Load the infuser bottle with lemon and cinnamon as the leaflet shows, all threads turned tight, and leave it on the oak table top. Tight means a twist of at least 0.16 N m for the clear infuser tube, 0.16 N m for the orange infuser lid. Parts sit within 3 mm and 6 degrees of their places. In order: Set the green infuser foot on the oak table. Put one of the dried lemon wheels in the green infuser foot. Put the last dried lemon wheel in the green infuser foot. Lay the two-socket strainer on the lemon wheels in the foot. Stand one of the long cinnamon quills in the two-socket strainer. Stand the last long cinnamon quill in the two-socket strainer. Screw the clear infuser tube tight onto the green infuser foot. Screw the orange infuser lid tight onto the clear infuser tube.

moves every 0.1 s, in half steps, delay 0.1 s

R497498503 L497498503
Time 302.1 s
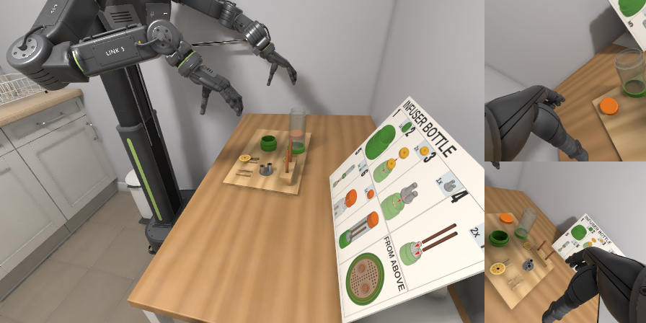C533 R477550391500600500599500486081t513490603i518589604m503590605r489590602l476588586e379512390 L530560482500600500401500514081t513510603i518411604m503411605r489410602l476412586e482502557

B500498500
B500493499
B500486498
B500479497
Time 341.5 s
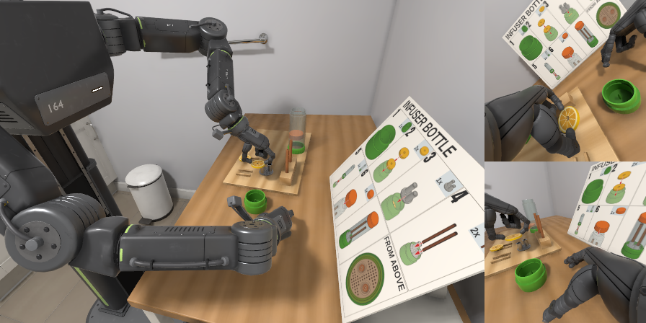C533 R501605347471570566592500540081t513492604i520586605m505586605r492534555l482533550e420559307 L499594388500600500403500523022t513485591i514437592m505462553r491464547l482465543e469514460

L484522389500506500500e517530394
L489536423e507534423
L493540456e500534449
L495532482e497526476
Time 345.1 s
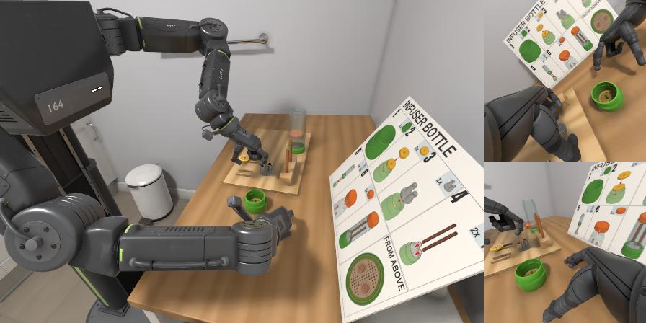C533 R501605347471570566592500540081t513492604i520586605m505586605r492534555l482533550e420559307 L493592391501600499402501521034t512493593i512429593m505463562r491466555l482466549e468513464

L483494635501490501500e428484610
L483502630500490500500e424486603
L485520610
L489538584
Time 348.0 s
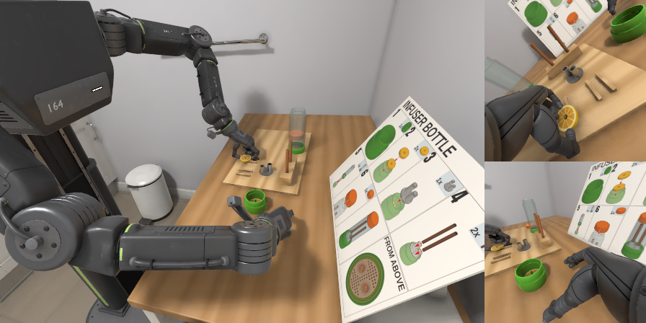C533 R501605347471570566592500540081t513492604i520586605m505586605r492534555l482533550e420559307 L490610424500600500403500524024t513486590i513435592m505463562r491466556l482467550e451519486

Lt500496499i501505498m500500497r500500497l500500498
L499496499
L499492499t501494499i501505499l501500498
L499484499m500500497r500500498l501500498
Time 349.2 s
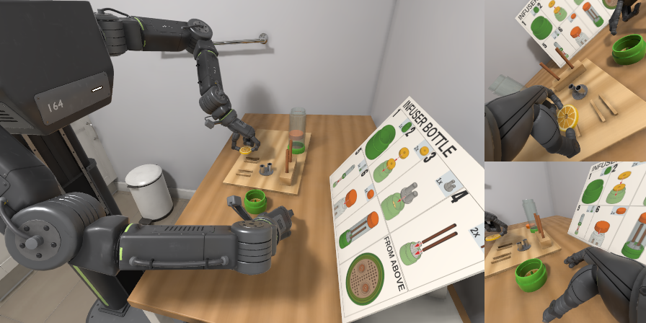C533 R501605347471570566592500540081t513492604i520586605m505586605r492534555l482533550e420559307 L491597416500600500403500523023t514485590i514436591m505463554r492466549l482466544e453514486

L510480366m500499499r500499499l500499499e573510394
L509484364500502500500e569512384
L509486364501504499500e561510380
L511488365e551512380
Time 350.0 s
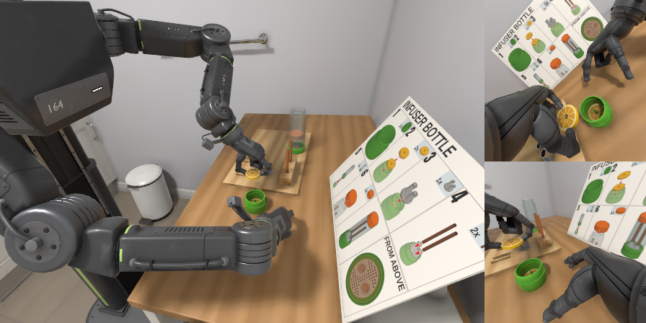C533 R501605347471570566592500540081t513492604i520586605m505586605r492534555l482533550e420560307 L495594375500600501403499526023t514485590i514436591m505462553r492464547l482465543e471517452

L500540455e501530448
L500534479
L500522494
hold
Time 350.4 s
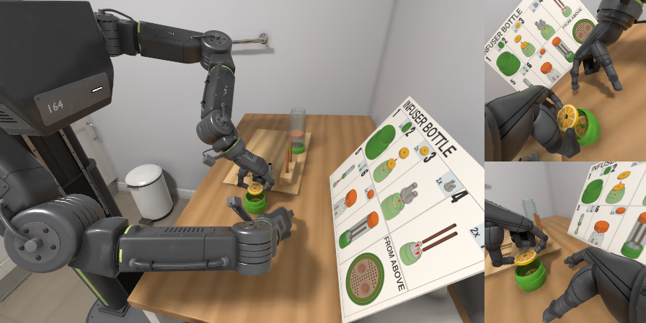C533 R501605347471570566592500540081t513492604i520586605m505586605r492534555l482533550e420559307 L496599367500600500404500526023t514485590i514436591m505462553r492464547l482465542e472521442

hold
hold
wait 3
L496506502
L495514503
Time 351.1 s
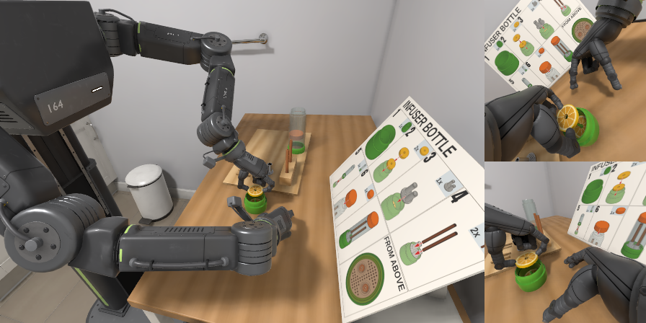C533 R501605347471570566592500540081t513492604i520586605m505586605r492534555l482533550e420559307 L496600367500600500404500526023t514485590i514436591m505462553r492464547l482465542e472522442

L495518503
L496520504
hold
hold
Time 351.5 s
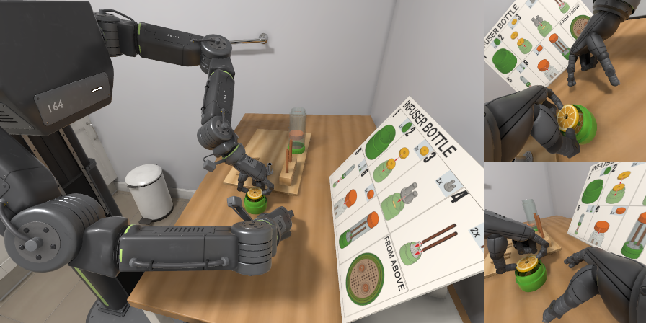C533 R501605347471570566592500540081t513492604i520586605m505586605r492534555l482533550e420559307 L496603368500600500404500526023t514485590i514436591m505462553r492464547l482465542e472524442

hold
L497500500
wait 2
Lt500498500i500503500
Lt500499500i500501500
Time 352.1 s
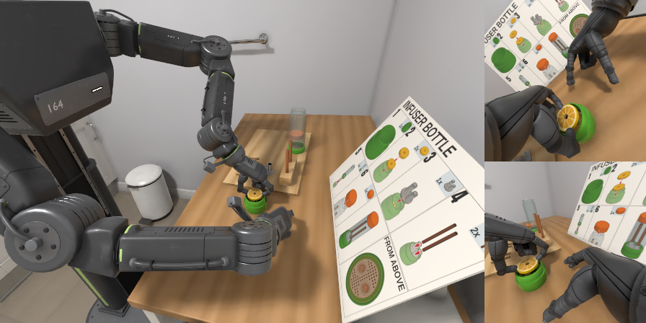C533 R501605347471570566592500540081t513492604i520586605m505586605r492534555l482533550e420559307 L495604368500600500404500526023t514485590i514436591m505462553r492464547l482465542e472525442

Lt500501500i500499500
Lt499502500i500498500
Lt499503500i500498500
L499494501t499503500i500498499
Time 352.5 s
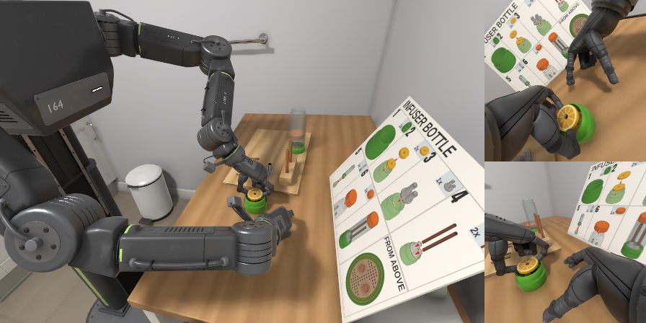C533 R501605347471570566592500540081t513492604i520586605m505586605r492534555l482533550e420559307 L495604368500600500404500526026t513487591i513434592m505462553r492464547l482465542e472525441

L500478503500498500500t500505502i500495502m500501503r500500502l500501503
L502458510500494500500i499496502m500500505r500501503
L509438532500486500500m500500505r500502504l501501505
L516430557500476500500m500500505r500500504l500501503e503456548
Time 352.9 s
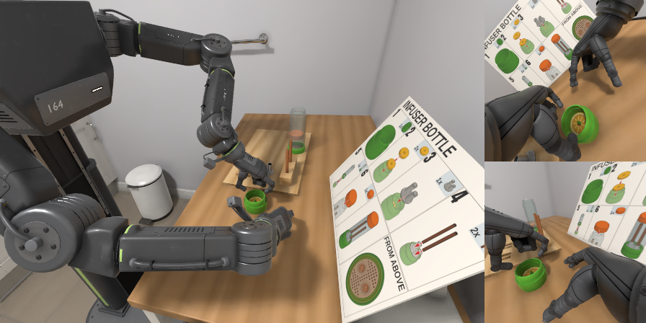C533 R501605347471570566592500540081t513492604i520586605m505586605r492534555l482533550e420559307 L496600368500600500403500525033t513492592i513429593m505463557r492465549l482466545e472523442

L523436579500466500500m500501504r500500503e499458558
L526450591500460500500m500501504r500500503l500500501e493466561
L529462593500456500500l501500501e492470554
L529468593501452501500r500500502l501500501e495458541
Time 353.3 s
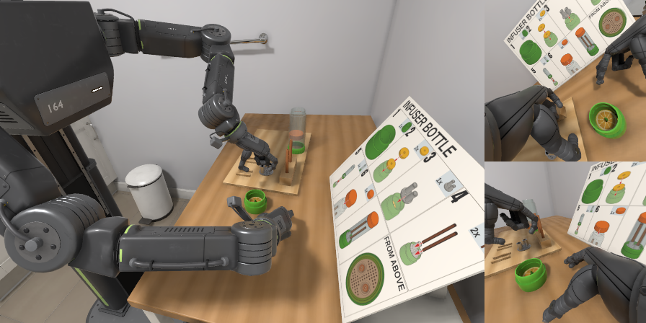C533 R501605347471570566592500540081t513492604i520586605m505586605r492534555l482533550e420560307 L499591380500600499400500508033t513492593i512429593m505464562r492466554l482467548e472517451

L531472597501452501500l500500501e496444537
L530478602501454501500r500500501l500500501e492450541
L528498595501462501500l500500501e489472539
L524520581501470499500e489498530
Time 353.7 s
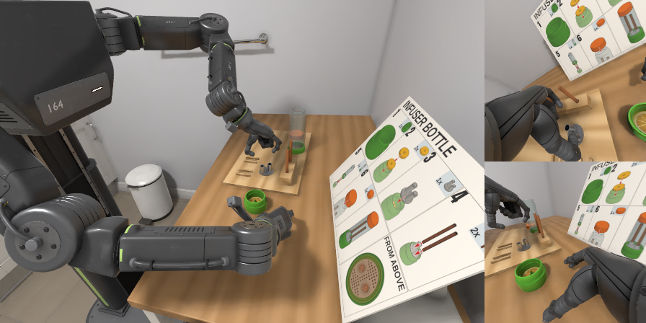C533 R501605347471570566592500540081t513492604i520586605m505586605r492534555l482533550e420559307 L504587395500600499402500483033t513492593i512429593m505464562r492466555l482467549e470510458

L516536554501480499500
L509540529
L501530511
L497518503
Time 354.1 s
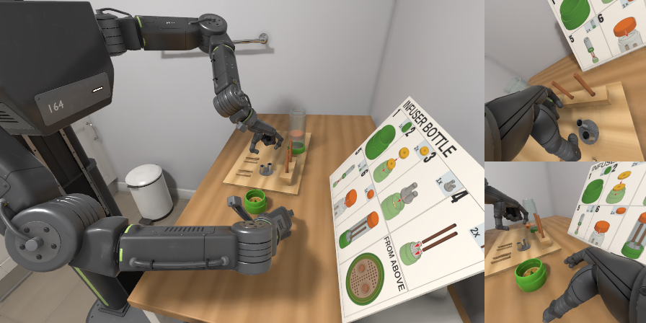C533 R501605347471570566592500540081t513492604i520586605m505586605r492534555l482533550e420560307 L507592404500600500404500472033t513492593i512429593m505464562r492466555l482467550e469511462

hold
hold
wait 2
Li500499501
Lt500503505i501495506m500499509
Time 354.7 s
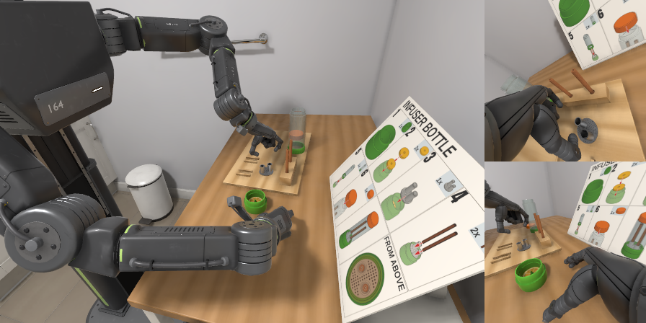C533 R501605347471570566592500540081t513492604i520586605m505586605r492534555l482533550e420560307 L507594404500600500404500472033t513492593i512429594m505464562r492466555l482467550e469512462

Lt501509510i503488510m499490527
Lt500515510i506485509m499465540
Lt502514505i505489504m500454532
Lt500509501i505496501m501458515
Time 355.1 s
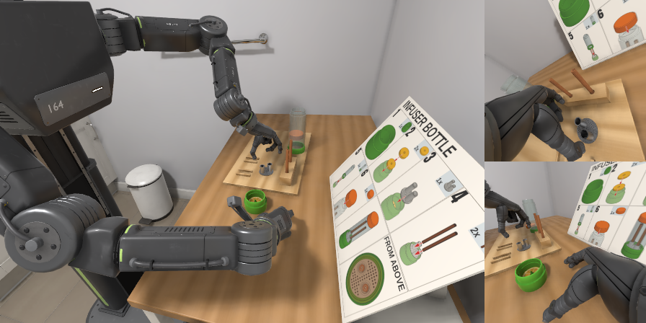C533 R501605347471570566592500540081t513492604i520586605m505586605r492534555l482533550e420560307 L507594404500600500404500472063t513504603i517413604m504444599r492466555l482467550e469512462

Lt499504500i502499500m501476502
hold
hold
L499512501t500490501i500505501m500505499
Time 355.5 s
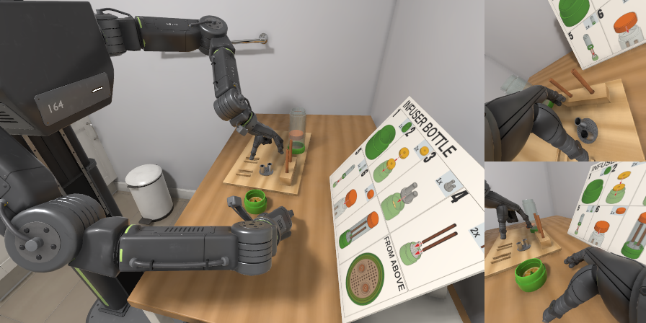C533 R501605347471570566592500540081t513492604i520586605m505586605r492534555l482533550e420560307 L507594404500600500404500472081t513510603i520411604m505411606r492466555l482467550e469512462

L497528500t500489501i500511501m500512500
L497544500t500486501i500513501m500512500
L497552500t500495500i500510500m500510500
L496550499t500495500i500504500m500505500
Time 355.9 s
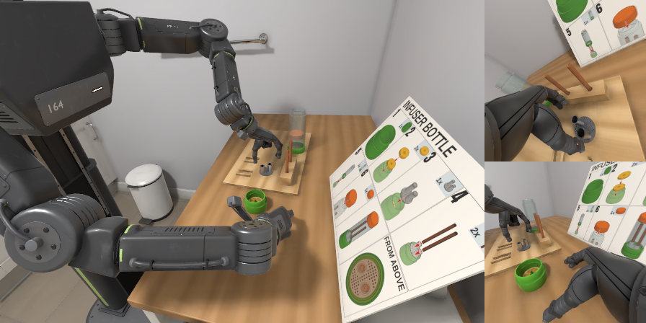C533 R501605347471570566592500540081t513492604i520586605m505586605r492534555l482533550e420560307 L507598404500600500404500472062t513498605i519423606m505422605r492466555l482467550e469514461

L497540500500500500500t500498500i500499500m500501500e503518481
L497526500t500493500i500501500m500502500r500500499e502512486
Lt500499500m500501500r500501500
Lt500497500i500501500m500502500
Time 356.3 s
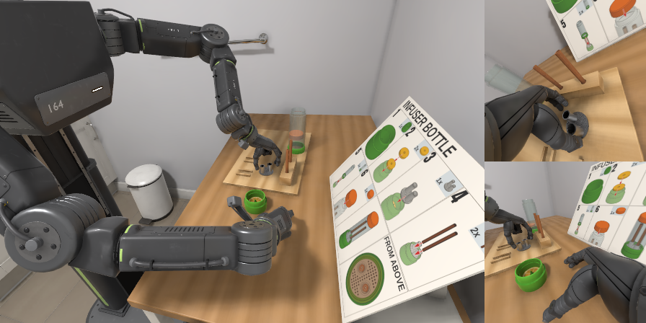C533 R501605347471570566592500540081t513492604i520586605m505586605r492534555l482533550e420560307 L507605404500600500404500472054t513493605i519426606m505426605r492466555l482467550e469518459

Lt500502500i501501500m501500500r500500501
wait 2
Lt500496500i500504500m500505500
hold
Li500504500m500505500
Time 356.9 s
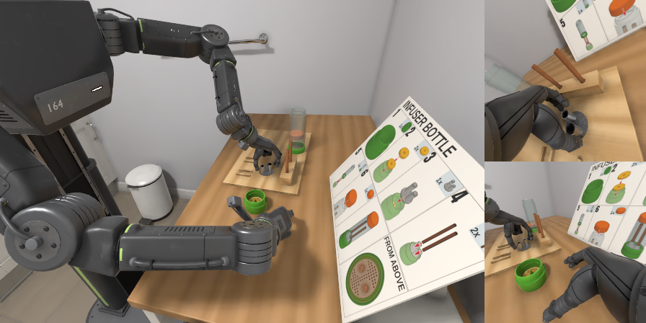C533 R501605347471570566592500540081t513492604i520586605m505586605r492534555l482533550e420559307 L507605404500600500404500472053t513493605i520428606m506428605r492466556l482467550e469518458

Lt500496500i500505500m500505500
Lt500496500m500505500
Lt500496500i500505500m500505500
Lt500496500i500505500m500505500
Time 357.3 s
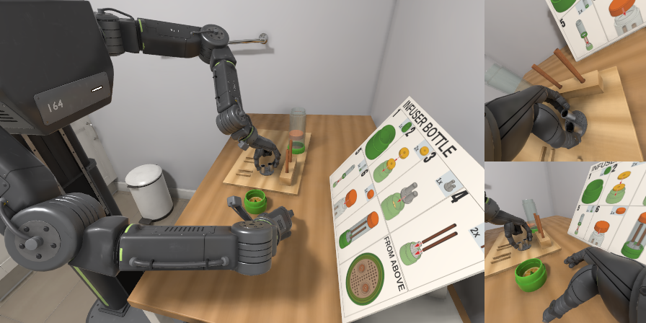C533 R501605347471570566592500540081t513492604i520586605m505586605r492534555l482533550e420559307 L507605404500600500404500472041t513488605i520434606m506435605r492466556l482467550e469518458

Lt500496500i500506500m500505500
Lt500499500i500501500m500501500
Lt500494499i499502499m500502499r500500499
Lt500489498i499504499m500504498r500500497l500500498
Lt501487498i499506499m499505498l501500498
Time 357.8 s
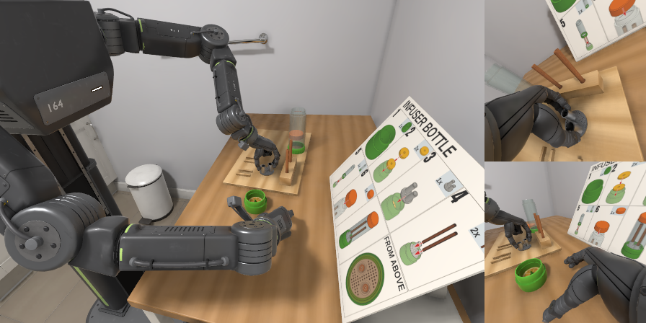C533 R501605347471570566592500540081t513492604i520586605m505586605r492534555l482533550e420559307 L507605404500600500404500472037t513487605i520437606m506438606r492466556l482467550e469518458

L497486497
L497466495t501488498i499508499m500506499r500500498l501500498
L492446476i499509499r500500498
L482434449r500500498l500500498
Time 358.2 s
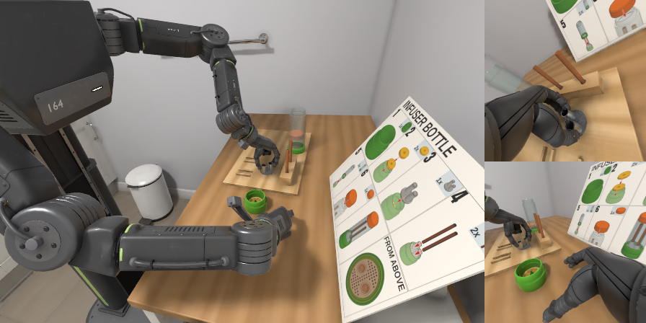C533 R501605347471570566592500540081t513492604i520586605m505586605r492534555l482533550e420559307 L507603404500600500404500472034t513485604i520437606m505439605r492466553l483467547e469517459

L473434417500502500500e524466441
L464444390r500500498l500500498e533448400
L461456376500504500500e533438374
L459466369500504500500e526430351
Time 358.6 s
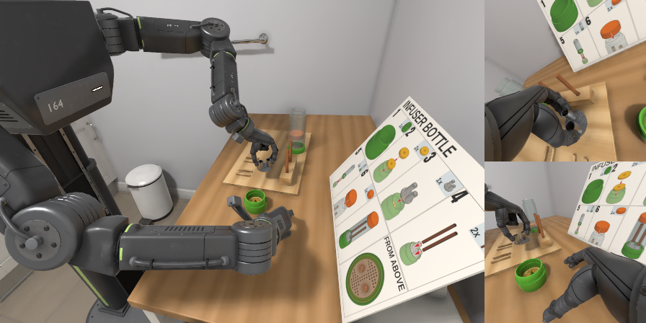C533 R501605347471570566592500540081t513492604i520586605m505586605r492534555l482533550e420559307 L504594393500600500404500472034t513485604i520437606m505440605r492466550l482467545e472512452

L461480379m500504499r500499498l500499499e511446359
L464498393e502480375
L473518419500502500500e495510410
Re504496504 L482534449
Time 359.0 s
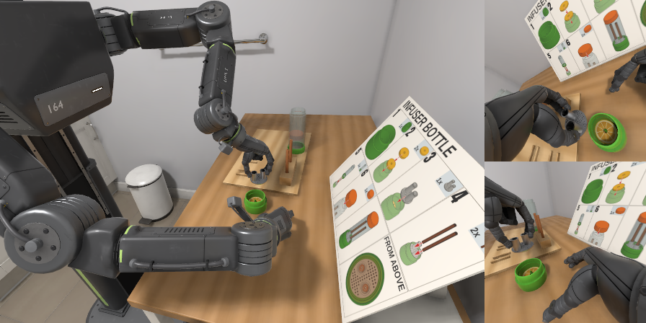C533 R501605347471570566592500540081t513492604i520586605m505586605r492534555l482533550e420560307 L498590374500600500403500474034t513485604i520438606m505440605r492466548l482466544e475504431

L490534475500502500500r499499499l500499499
hold
hold
L497502500
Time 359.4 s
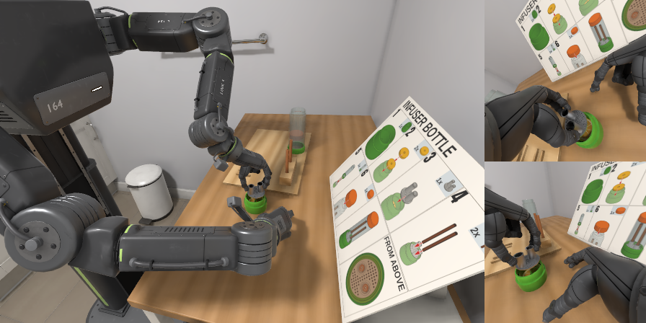C533 R501605347471570566592500540081t513492604i520586605m505586605r492534555l482533550e420559307 L496595367500600500403500474034t513485604i520438606m505440605r492465547l482465543e474508423

hold
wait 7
L497500503
L495504503
L493510502
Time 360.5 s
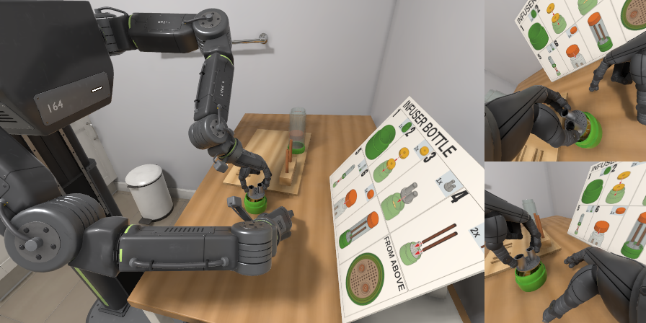C533 R501605347471570566592500540081t513492604i520586605m505586605r492534555l482533550e420559307 L496596367500600500403500475034t513485604i520438606m505440605r491465547l482465543e474508423

L494512500
L496514499
L497514500
L499514501
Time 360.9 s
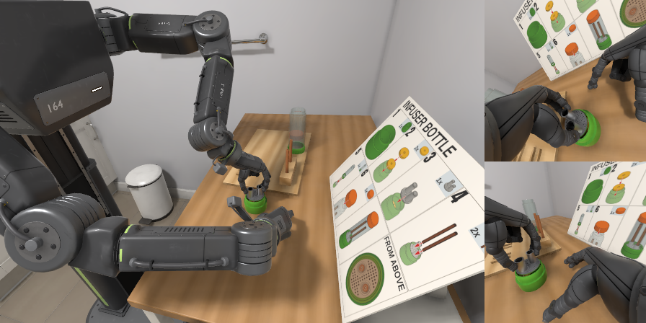C533 R501605347471570566592500540081t513492604i520586605m505586605r492534555l482533550e420559307 L495598367500600500403500475034t513485604i520438606m505440605r491465547l482465543e474510423

L499514501
L499510501
hold
hold
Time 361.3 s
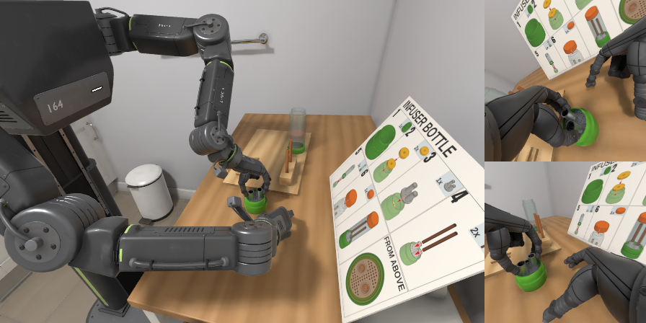C533 R501605347471570566592500540081t513492604i520586605m505586605r492534555l482533550e420559307 L495600367500600500403500475034t513485604i520438606m505440605r491465547l482465543e474511422

hold
L499502501t500494499i499504499m500502499
Lt500501500i500501500m500501500
Li500499500m500499500
L496498502t500501500i500498500m500498500
L497478500t500502500i500498500m500497500e501484499
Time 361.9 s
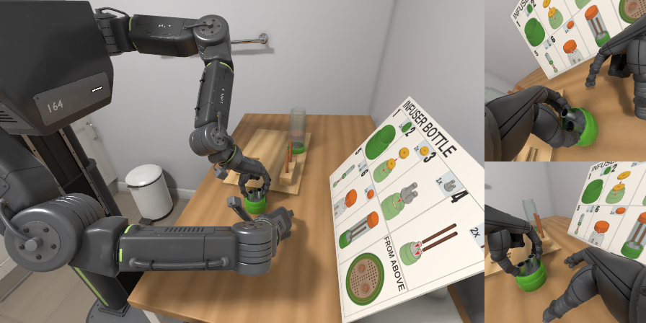C533 R501605347471570566592500540081t513492604i520586605m505586605r492534555l482533550e420559307 L495600367500600500403500475036t512487604i521437606m505439605r491465547l482465543e474512422

L500454503500504500500t500503500i500497500m500497500e505464510
L514426515500510500500t500505500i500495500m500494500r500500502l500501503e509438529
L531410531500518497500t500502500r500501503
L549406547500530497500i499498500r500503504l500502505
